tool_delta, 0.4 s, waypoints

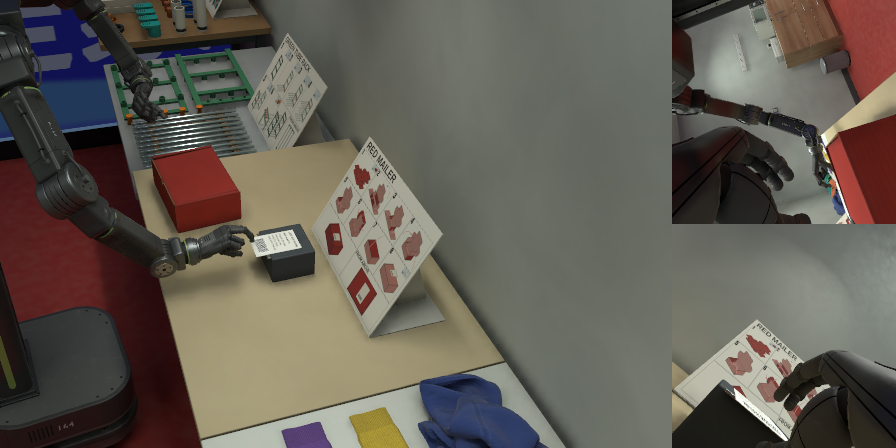R -180 1155 1436, 77 57 29, 54 -82 19, 36, tips 13 15 104, 20 63 105, 6 64 105, -8 34 55, -18 34 49. L -466 1077 1906, 78 36 -51, 46 23 86, 30, tips 13 -18 104, 18 -61 105, 3 -61 105, -10 -61 102, -23 -63 91. Base. Camera 1241, 2 60 80, 100 -4 0

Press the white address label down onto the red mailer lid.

R500509531500500500500t500500500i501499500m500500500r500499501l500500500 L500500500500500500500t500500500i500500500m500500500l500500500 B500500500
